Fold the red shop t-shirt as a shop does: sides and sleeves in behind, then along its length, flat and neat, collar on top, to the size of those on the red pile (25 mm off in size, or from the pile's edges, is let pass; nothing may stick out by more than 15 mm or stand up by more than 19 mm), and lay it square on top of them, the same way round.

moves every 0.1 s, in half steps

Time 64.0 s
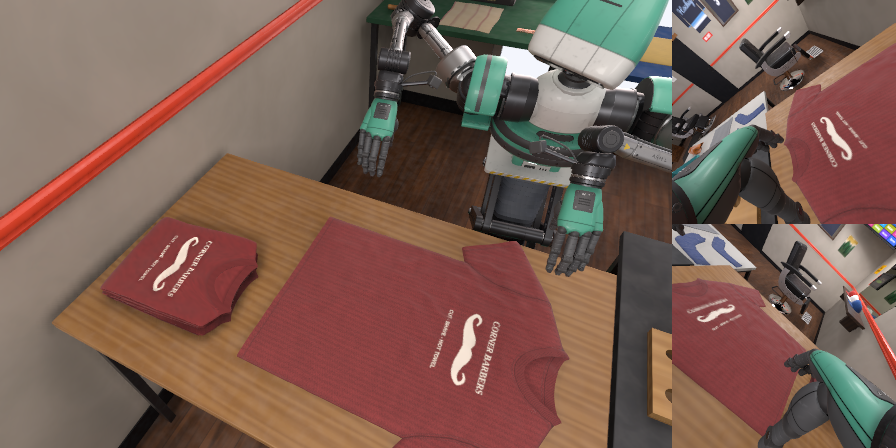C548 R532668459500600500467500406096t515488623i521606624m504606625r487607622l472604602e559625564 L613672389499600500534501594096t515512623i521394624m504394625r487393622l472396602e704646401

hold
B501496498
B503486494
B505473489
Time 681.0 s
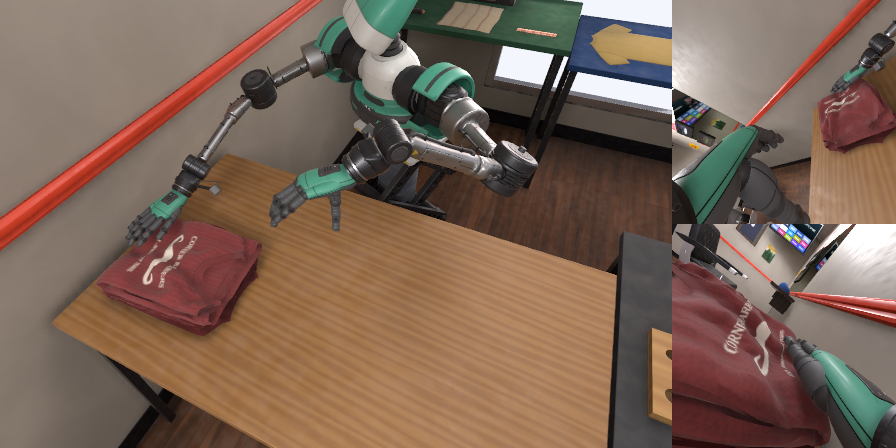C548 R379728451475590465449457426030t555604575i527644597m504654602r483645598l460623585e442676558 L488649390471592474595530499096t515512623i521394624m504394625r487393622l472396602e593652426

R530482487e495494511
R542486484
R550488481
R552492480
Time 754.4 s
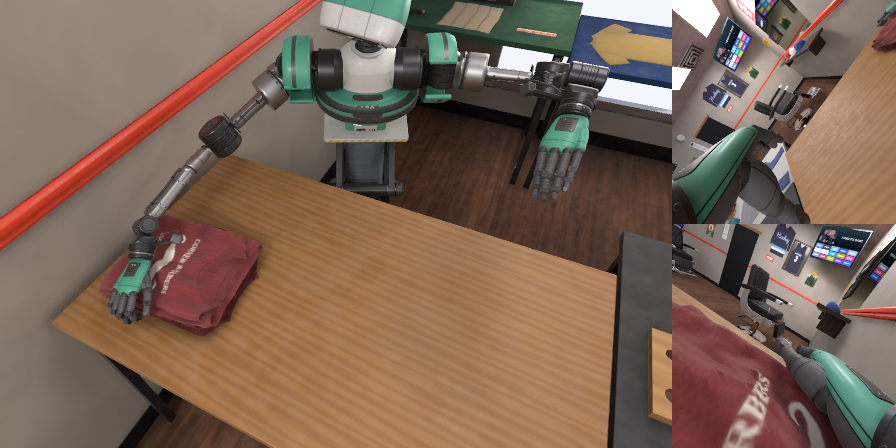C548 R380733393510590459474462411000t564595580i523580605m504584611r487579606l469569591e419684507 L610649411502592461561530573096t515512623i521394624m504394625r487393622l472396602e649652515

R527498490e491494508
R528498488
R528498488
R529500490
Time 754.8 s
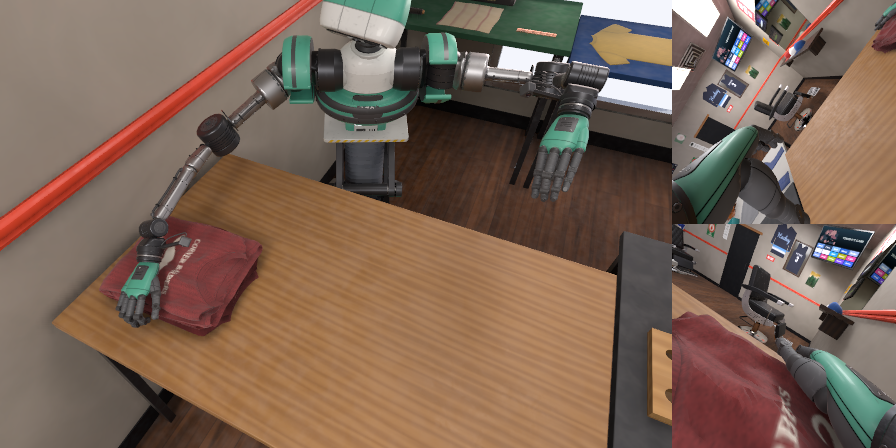C548 R386733390510590459474462411000t564595580i523580605m504584611r487579606l469569591e417683508 L610649411502592461561530573096t515512623i521394624m504394625r487393622l472396602e649652515

R528498491
R525498491
R522498493
R514500496
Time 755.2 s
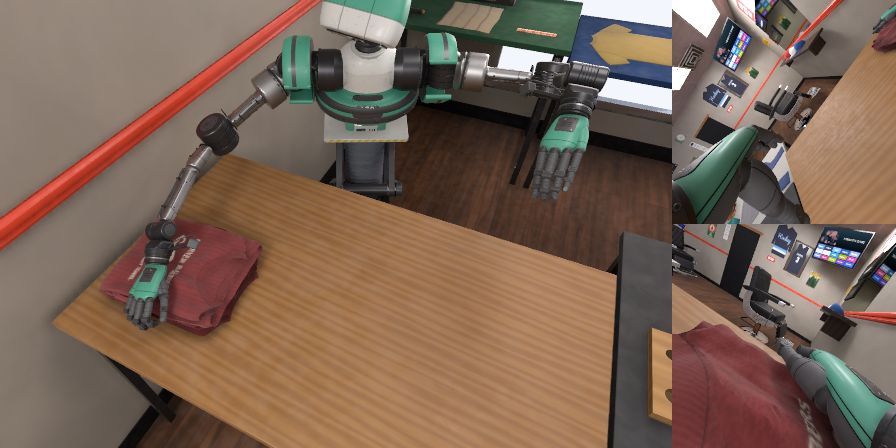C548 R391733389510591459474462411000t564595580i523580605m504584611r487579606l469569591e417683508 L610649411502592461561530573096t515512623i521394624m504394625r487393622l472396602e649652515

hold
hold
hold
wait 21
R497496502
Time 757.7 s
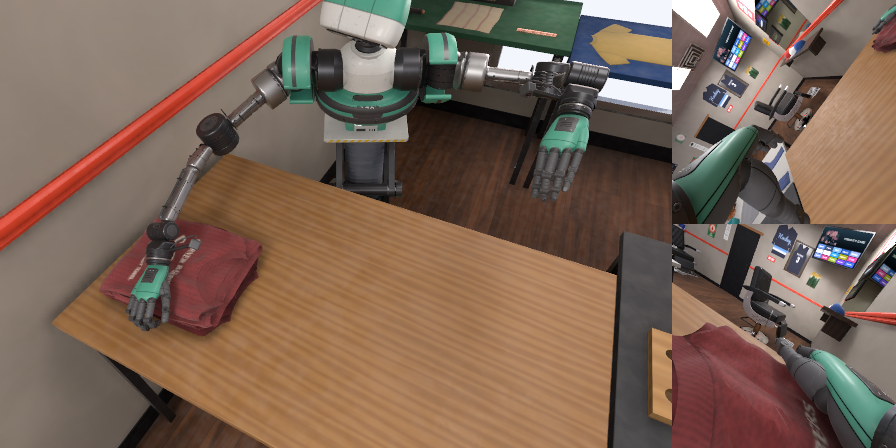C548 R392734388510591459474462411000t564595580i523580605m504584611r487579606l469569591e417683508 L610649411502592461561530573096t515512623i521394624m504394625r487393622l472396602e649652515

R494492506
R493490507
R493490507501500502500
R493490507
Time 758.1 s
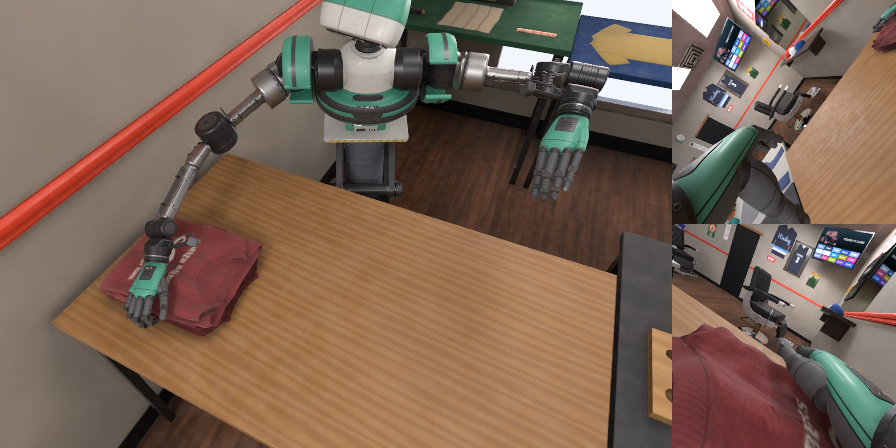C548 R391732390510591459474462411000t564595580i523580605m504584611r487579606l469569591e416682510 L610649411502592461561530573096t515512623i521394624m504394625r487393622l472396602e649652515

R493492507
R495496503500498500500
hold
hold
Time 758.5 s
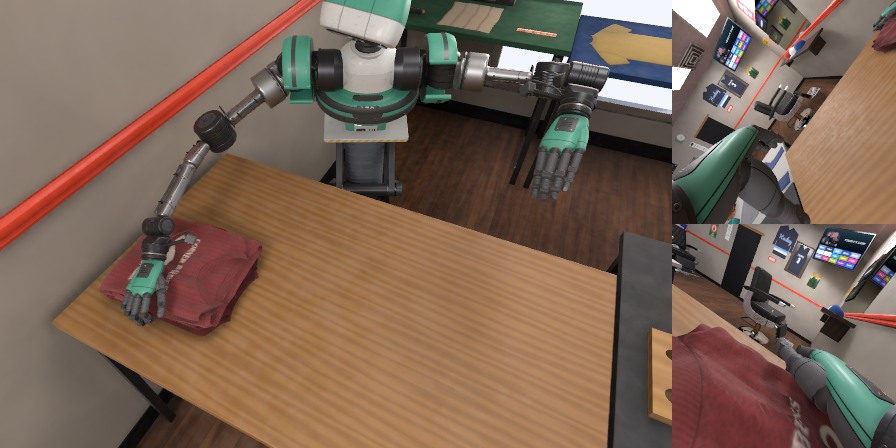C548 R389731390510591459475462411000t564595580i523580605m504584611r487579606l469569591e415682510 L610649411502592461561530573096t515512623i521394624m504394625r487393622l472396602e649652515

hold
hold
R501498502
R502498503
R502500506
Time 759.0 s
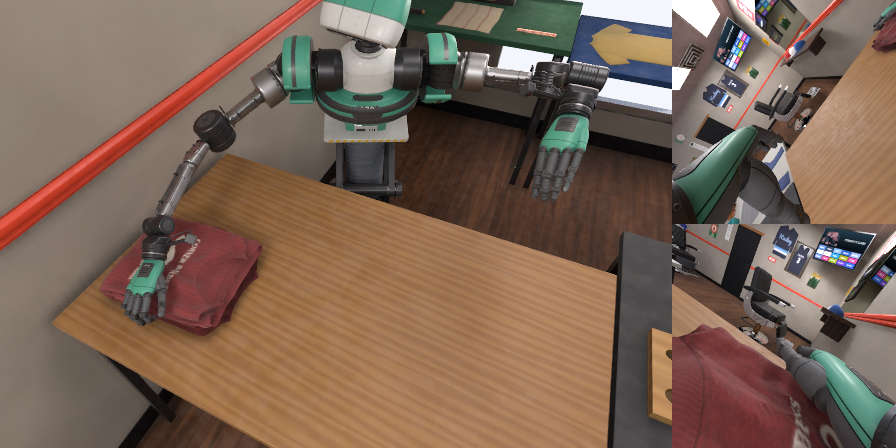C548 R390731391510591459475462411000t564595580i523580605m504584611r487579606l469569591e415681511 L610649411502592461561530573096t515512623i521394624m504394625r487393622l472396602e649652515

R502500506
R502500506
R503500508
R503500508
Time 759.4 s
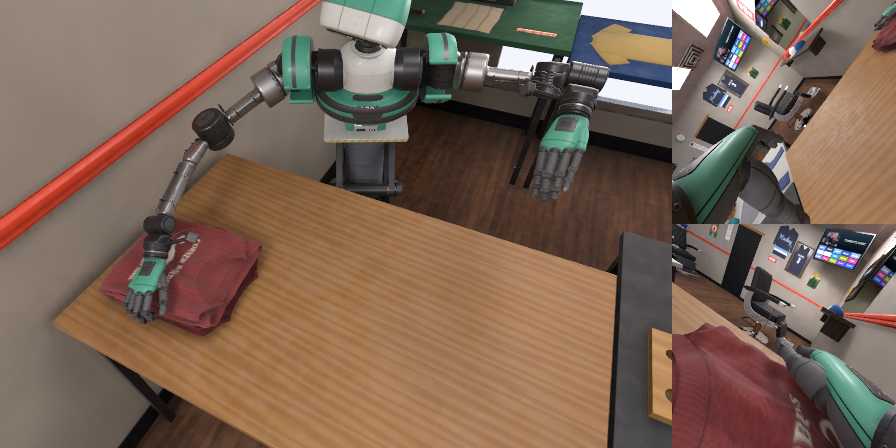C548 R390731392510591459475462411000t564595580i523580605m504584611r487579606l469569591e413681512 L610649411502592461561530573096t515512623i521394624m504394625r487393622l472396602e649652515

R503500508499498498500
R503498508
R503498508
R502500506
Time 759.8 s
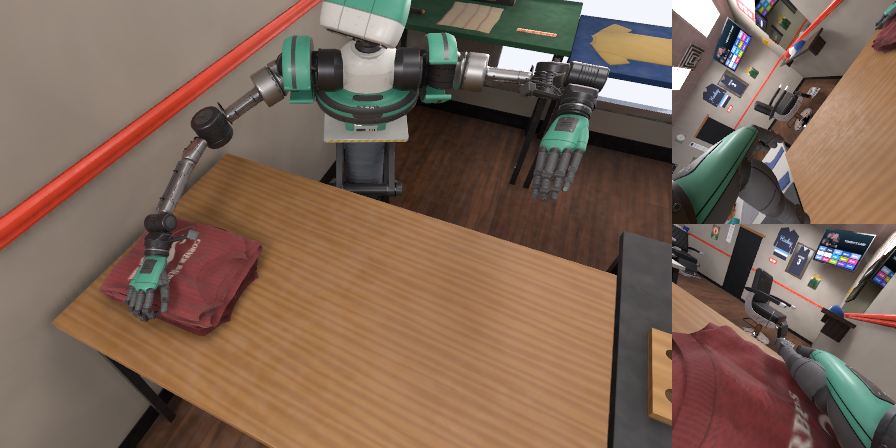C548 R391731394510591459476462411000t564595580i523580605m504584611r487579606l469569591e412681514 L610649411502592461561530573096t515512623i521394624m504394625r487393622l472396602e649652515

R503500508
R503500508
R502500506
R503500505498498501500
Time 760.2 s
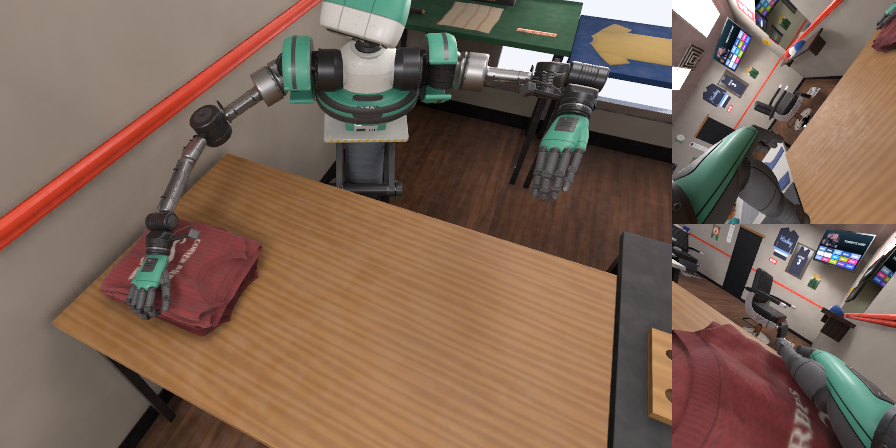C548 R391731395510591459476462411000t564595580i523580605m504584611r487579606l469569591e411681516 L610649411502592461561530573096t515512623i521394624m504394625r487393622l472396602e649652515

R502498506
R502498506
hold
R502500503
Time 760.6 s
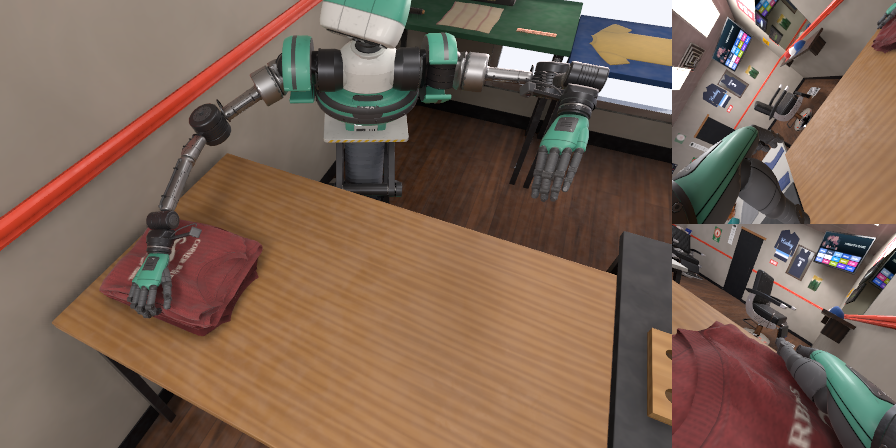C548 R392731396510590458477461411000t564595580i523580605m504584611r487579606l469569591e410680517 L610649411502592461561530573096t515512623i521394624m504394625r487393622l472396602e649652515

hold
hold
hold
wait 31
R496500493
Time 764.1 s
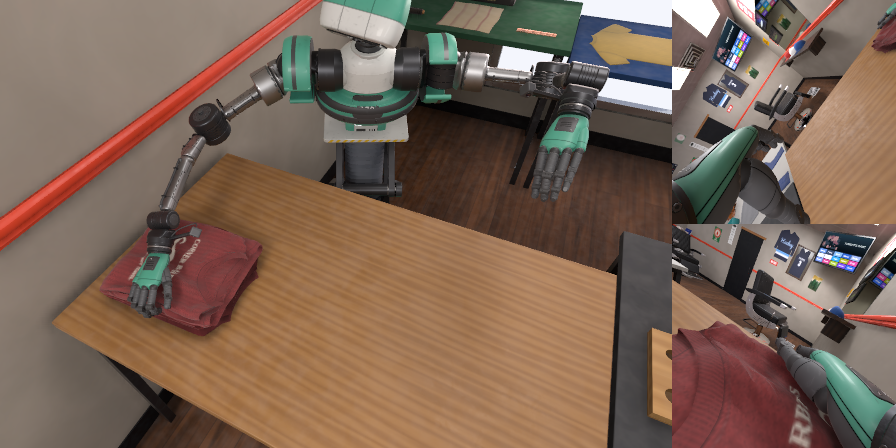C548 R392731396510590458477461411000t564595580i523580605m504584611r487579606l469569591e410680518 L610649411502592461561530573096t515512623i521394624m504394625r487393622l472396602e649652515

R492500484502502499500
R490500478502504499500
R490498478
R490500485500504500500
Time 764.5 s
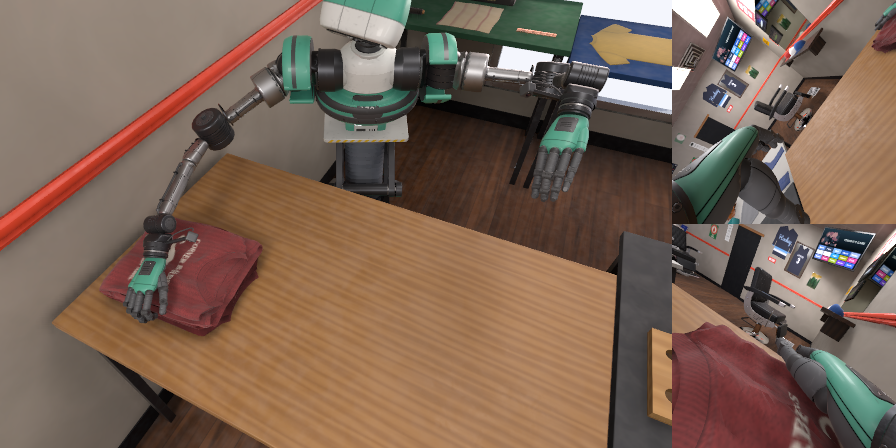C548 R390731392510591459475462411000t564595580i523580605m504584611r487579606l469569591e414682512 L610649411502592461561530573096t515512623i521394624m504394625r487393622l472396602e649652515

R488500493
R487498499
R485498503500502500500
R484500505
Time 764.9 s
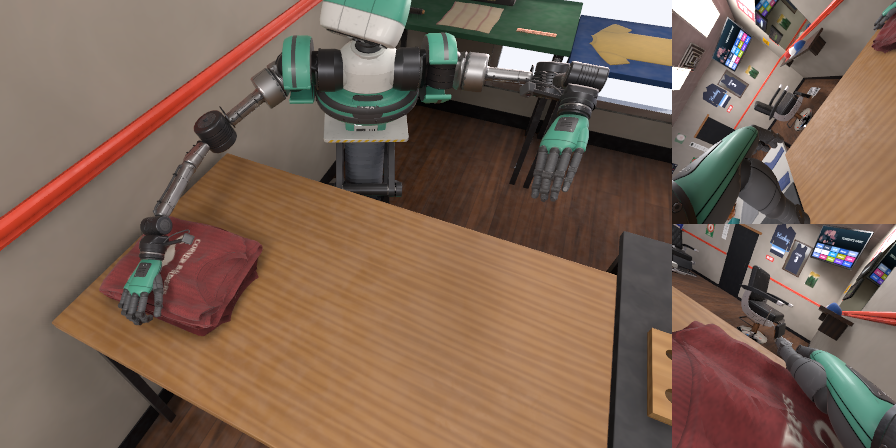C548 R387731391510591459473462411000t564595580i523580605m504584611r487579606l469569591e415682510 L610649411502592461561530573096t515512623i521394624m504394625r487393622l472396602e649652515

R481500508
R477500508
R475500509500502500500
R473500510
